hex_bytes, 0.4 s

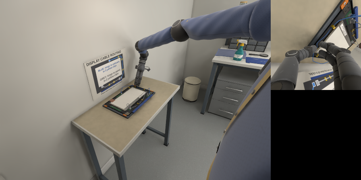R -14 604 1095, -28 84 -47, 4 -48 -88, 6, tips 0 -8 174, 15 21 178, -15 20 178. Base. Camera 1468, -3 52 85, 100 5 0

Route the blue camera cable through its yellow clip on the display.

81080E813800800800F64800800800800800800800800800800800800
